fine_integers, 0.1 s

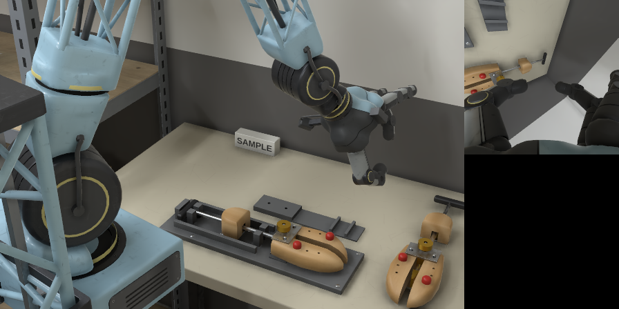R 614 -220 190, 65 -25 -71, 76 25 60, 49, tips 0 -37 159, 30 124 157, 0 35 162, -30 125 157. Camera -390 -672 795, 67 55 -49, 63 -78 -1
61450,-22015,18963,15480,18205,3189,4938,0,-3727,15902,3034,12444,15679,0,3541,16166,-3034,12455,15696

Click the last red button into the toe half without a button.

64646,-23266,20183,14496,17061,3596,4976,0,-3745,15979,3034,12417,15704,0,3528,16127,-3034,12417,15741
